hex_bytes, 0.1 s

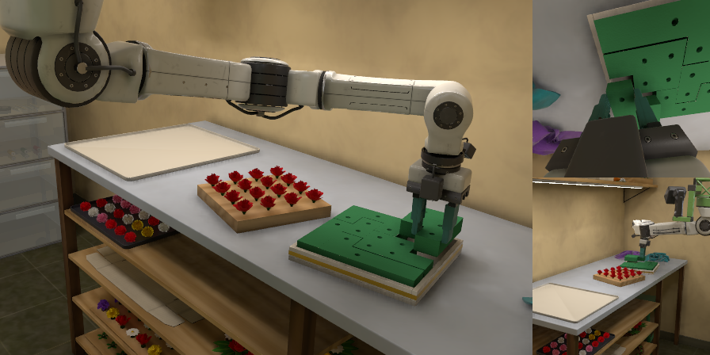R 316 400 887, 4 100 6, -81 0 58, 44. Base. Camera 484, 1 33 94, 100 -4 0

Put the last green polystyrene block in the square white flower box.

800800816800800800928800800800
